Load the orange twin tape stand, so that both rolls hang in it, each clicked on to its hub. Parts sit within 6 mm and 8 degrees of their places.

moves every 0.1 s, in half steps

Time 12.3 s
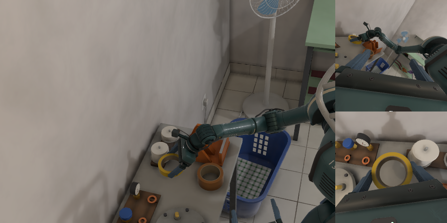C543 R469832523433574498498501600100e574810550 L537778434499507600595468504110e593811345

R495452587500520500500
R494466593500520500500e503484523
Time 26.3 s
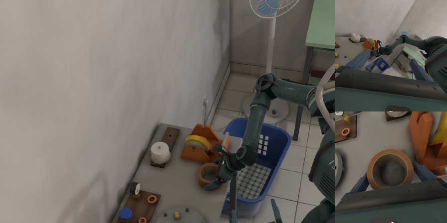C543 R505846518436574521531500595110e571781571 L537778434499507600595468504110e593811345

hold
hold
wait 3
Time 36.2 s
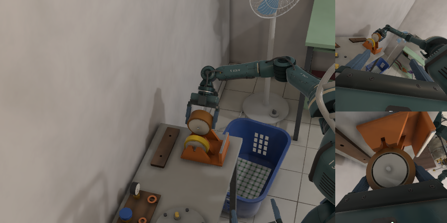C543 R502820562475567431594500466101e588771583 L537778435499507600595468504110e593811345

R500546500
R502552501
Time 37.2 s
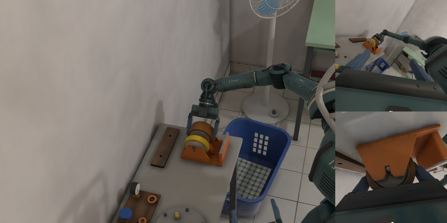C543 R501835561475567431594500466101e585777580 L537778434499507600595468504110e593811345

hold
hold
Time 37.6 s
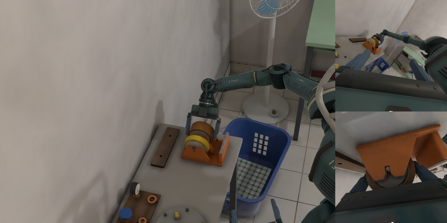C543 R501835561475567431594500466110e585777580 L537778434499507600595468504110e593811345

hold
hold
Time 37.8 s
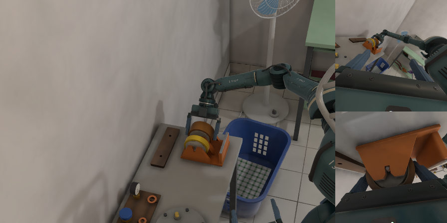C543 R501835561475568431594500466110e585777580 L537778434499507600595468504110e593811345

hold
hold
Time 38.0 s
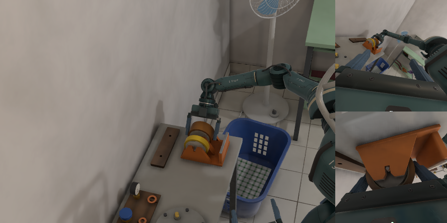C543 R501835561475568431594500466110e585777580 L537778434499507600595468504110e593811345

hold
hold
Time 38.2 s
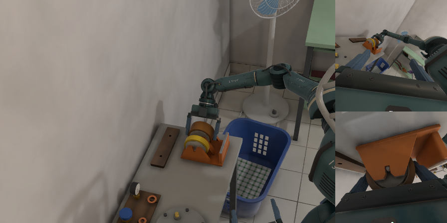C543 R501835561475568431594500466110e585777580 L537778434499507600595468504110e593811345

R501486507
R503470512
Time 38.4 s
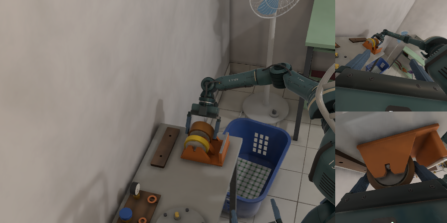C543 R502833563475567431594501466110e585776580 L537778434499507600595468504110e593811345

R507452518
R513438521
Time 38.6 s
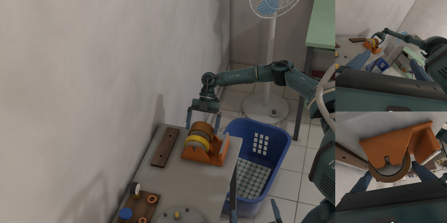C543 R503827565475567431594501466110e587774582 L537778434499507600595468504110e593811345

R524426519
R535422511
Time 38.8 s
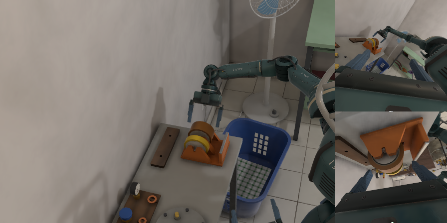C543 R506818566475568431594501466110e590771584 L537778434499507600595468504110e593811345

R543424501
R544432495
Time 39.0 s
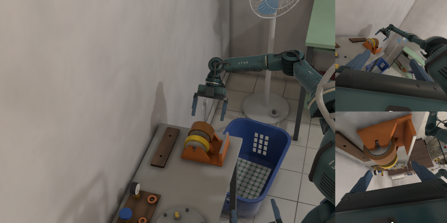C543 R511810566475568431594501466110e596766586 L537778434499507600595468504110e593811345

R533450495
R521468496
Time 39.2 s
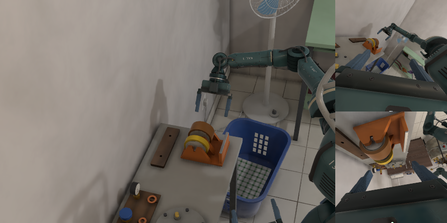C543 R514806566475568431594501466110e601763588 L537778434499507600595468504110e593811345

R512484499
hold
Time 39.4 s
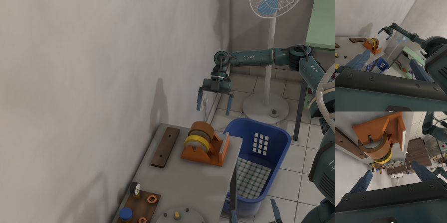C543 R515804566475568431594501466110e602762588 L537778434499507600595468504110e593811345

hold
R498500499
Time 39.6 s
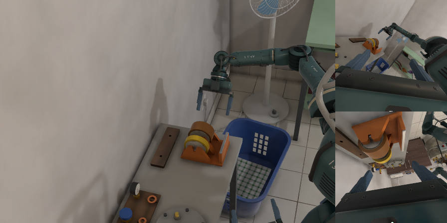C543 R515804566475567431594501466110e602762588 L537778434499507600595468504110e593811345

hold
hold
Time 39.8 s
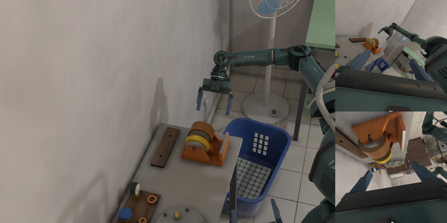C543 R515804566475567431594501466110e602762588 L537778434499507600595468504110e593811345

hold
hold
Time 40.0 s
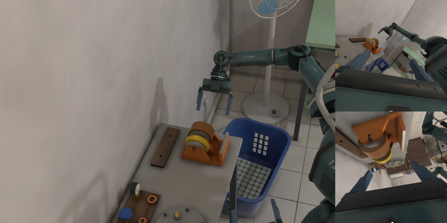C543 R515804566475567431594501466110e602762588 L537778434499507600595468504110e593811345

hold
hold
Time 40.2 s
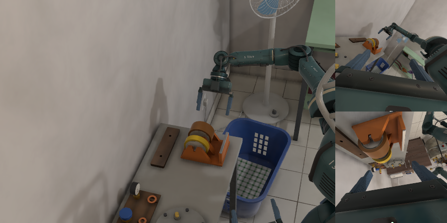C543 R515804566475567431594501466110e602762588 L537778434499507600595468504110e593811345

hold
hold
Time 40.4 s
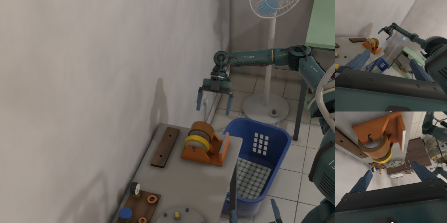C543 R515804566475567431594501466110e602762588 L537778434499507600595468504110e593811345

hold
hold
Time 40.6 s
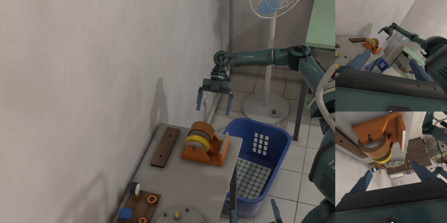C543 R515804566475567431594501466110e602762588 L537778434499507600595468504110e593811345

hold
hold
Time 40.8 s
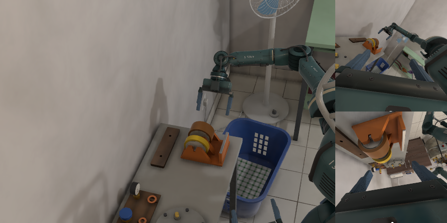C543 R515804566475567431594501466110e602762588 L537778434499507600595468504110e593811345

hold
hold
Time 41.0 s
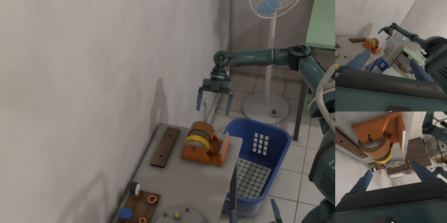C543 R515804566475567431594501466110e602762588 L537778434499507600595468504110e593811345

hold
hold
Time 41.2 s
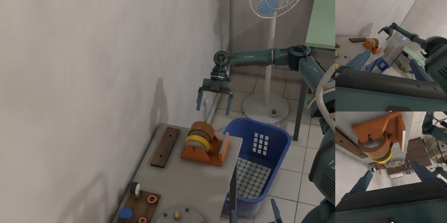C543 R515804566475567431594501466110e602762588 L537778434499507600595468504110e593811345

done
